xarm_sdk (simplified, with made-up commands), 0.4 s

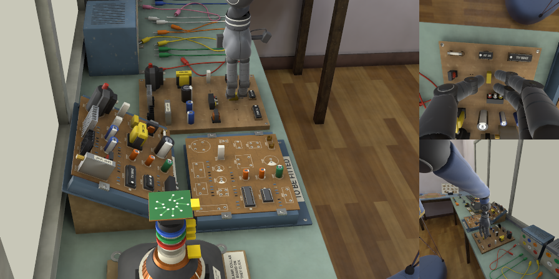R 727 -212 814, -1 0 -100, -27 96 0, 19, tips 0 -21 177, 15 21 178, -15 20 178. Base. Camera 623 947 1591, 11 -76 -64, -99 -16 3
arm.set_servo_cartesian([727.4, -211.6, 813.8, 180.0, -0.4, -164.2])
arm.set_gripper_position(106)
arm.move_thumb(0.0, -21.1, 176.9)
arm.move_index(15.2, 20.5, 178.2)
arm.move_middle(-15.2, 20.2, 177.8)
base.move(0.0, 0.0, 0.0)

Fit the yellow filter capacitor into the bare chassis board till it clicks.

arm.set_servo_cartesian([727.5, -212.4, 799.3, 180.0, -0.4, -164.2])
arm.set_gripper_position(108)
arm.move_thumb(0.0, -21.7, 176.2)
arm.move_index(15.2, 20.9, 178.5)
arm.move_middle(-15.2, 19.4, 177.7)
